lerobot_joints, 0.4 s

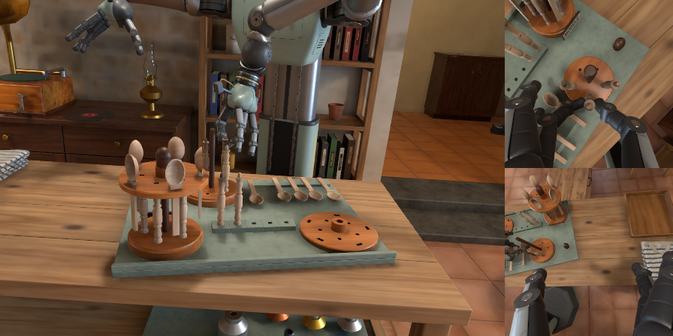R joints 102 79 -80 128 -74 0 -152, 522 -302 355, 52 25 -81, 42 -91 -1, 126, tips 0 -76 145, 23 103 129, 0 74 147, -23 103 129. L joints 106 21 -120 118 -54 -19 -113, 503 38 154, 36 -15 -92, -43 -90 -2, 10, tips 0 16 145, 23 -78 145, 0 -12 147, -23 -77 145. Torso joints 824. Base. Camera 1376 484 451, -86 -36 -35, -41 91 6
{"right_j1.pos": 102.0, "right_j2.pos": 78.5, "right_j3.pos": -79.7, "right_j4.pos": 128.0, "right_j5.pos": -73.6, "right_j6.pos": 0.2, "right_j7.pos": -152.4, "right_grip.pos": 100, "right_thumb_x.pos": 0.0, "right_thumb_y.pos": -75.5, "right_thumb_z.pos": 145.0, "right_index_x.pos": 23.0, "right_index_y.pos": 102.5, "right_index_z.pos": 129.2, "right_middle_x.pos": 0.0, "right_middle_y.pos": 73.6, "right_middle_z.pos": 146.7, "right_ring_x.pos": -23.0, "right_ring_y.pos": 102.5, "right_ring_z.pos": 129.2, "left_j1.pos": 106.1, "left_j2.pos": 21.0, "left_j3.pos": -119.9, "left_j4.pos": 118.5, "left_j5.pos": -54.4, "left_j6.pos": -19.3, "left_j7.pos": -112.8, "left_grip.pos": 8, "left_thumb_x.pos": 0.0, "left_thumb_y.pos": 15.8, "left_thumb_z.pos": 144.7, "left_index_x.pos": 23.0, "left_index_y.pos": -77.8, "left_index_z.pos": 145.3, "left_middle_x.pos": 0.0, "left_middle_y.pos": -12.2, "left_middle_z.pos": 146.5, "left_ring_x.pos": -23.0, "left_ring_y.pos": -77.3, "left_ring_z.pos": 144.7, "t1.pos": 824.4, "forward.pos": 0.0, "left.pos": 0.0, "turn_left.pos": 0.0}

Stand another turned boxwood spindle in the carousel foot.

{"right_j1.pos": 102.0, "right_j2.pos": 78.5, "right_j3.pos": -79.7, "right_j4.pos": 128.0, "right_j5.pos": -73.6, "right_j6.pos": 0.2, "right_j7.pos": -152.3, "right_grip.pos": 100, "right_thumb_x.pos": 0.0, "right_thumb_y.pos": -75.3, "right_thumb_z.pos": 145.1, "right_index_x.pos": 23.0, "right_index_y.pos": 102.2, "right_index_z.pos": 129.4, "right_middle_x.pos": 0.0, "right_middle_y.pos": 73.6, "right_middle_z.pos": 146.8, "right_ring_x.pos": -23.0, "right_ring_y.pos": 102.2, "right_ring_z.pos": 129.4, "left_j1.pos": 105.0, "left_j2.pos": 20.7, "left_j3.pos": -120.4, "left_j4.pos": 117.9, "left_j5.pos": -53.7, "left_j6.pos": -20.4, "left_j7.pos": -113.3, "left_grip.pos": 0, "left_thumb_x.pos": 0.0, "left_thumb_y.pos": 7.2, "left_thumb_z.pos": 141.1, "left_index_x.pos": 23.0, "left_index_y.pos": -77.7, "left_index_z.pos": 145.4, "left_middle_x.pos": 0.0, "left_middle_y.pos": 1.5, "left_middle_z.pos": 140.8, "left_ring_x.pos": -23.0, "left_ring_y.pos": -78.0, "left_ring_z.pos": 144.8, "t1.pos": 824.4, "forward.pos": 0.0, "left.pos": 0.0, "turn_left.pos": 0.0}
